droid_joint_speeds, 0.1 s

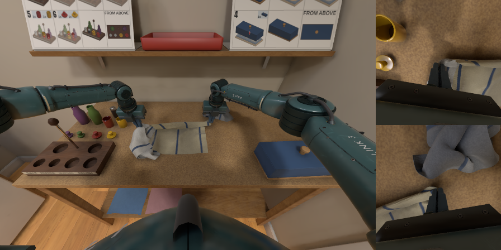R joints 86 13 -98 47 -91 72 -145, 650 -127 76, 17 3 -98, 0 -100 -3, 2. L joints 97 39 -111 78 93 -66 38, 584 246 94, 18 -2 -98, -1 -100 2, 4. Torso joints 336. Base. Head 0 41. Camera 113 0 512, 75 0 -66, 0 -100 0

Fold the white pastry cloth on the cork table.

[0.07, 0.00, 0.00, 0.16, -0.01, 0.06, 0.16, 0.98, 0.06, -0.07, 0.04, 0.12, -0.02, -0.08, 0.19, 1.00, 0.000, 0.000, 0.000, 0.00, 0.00, 0.00]
